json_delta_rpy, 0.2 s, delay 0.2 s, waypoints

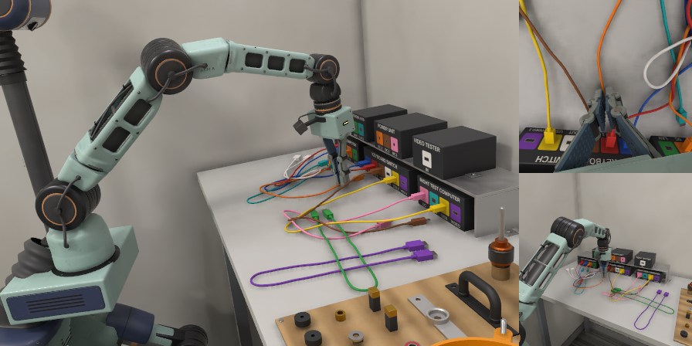R 645 152 26, 11 8 -99, -58 82 0, 3. Base. Camera 464 -976 444, -2 95 -32, 99 -3 -14

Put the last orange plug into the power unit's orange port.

{"arm": {"position": {"x": -44.7, "y": -16.0, "z": 1.1}, "rotation": {"roll": 0.1, "pitch": -0.3, "yaw": -9.2}, "grip": 0.00}, "base": {"forward": 0.1, "left": -0.5, "turn_left": 0.0}}
